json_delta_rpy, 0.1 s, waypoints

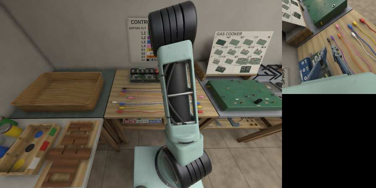R 540 -166 116, -2 -68 -73, -96 23 -18, 21. Base. Camera -3 135 565, 65 0 -76, -1 -100 0

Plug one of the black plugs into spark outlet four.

{"arm": {"position": {"x": -0.3, "y": -40.0, "z": -50.0}, "rotation": {"roll": -9.3, "pitch": 10.4, "yaw": 8.9}}, "base": {"forward": -0.3, "left": 0.3, "turn_left": 0.0}}
